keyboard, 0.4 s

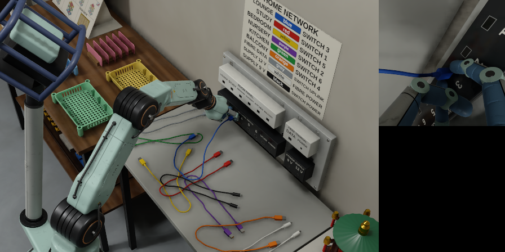R 162 1355 1433, 55 78 31, 64 -63 44, 31, tips 0 29 102, 19 11 146, -18 10 147. Base. Camera 1465, 0 70 72, 100 -1 0

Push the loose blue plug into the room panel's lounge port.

> a39 r36 s14 q1
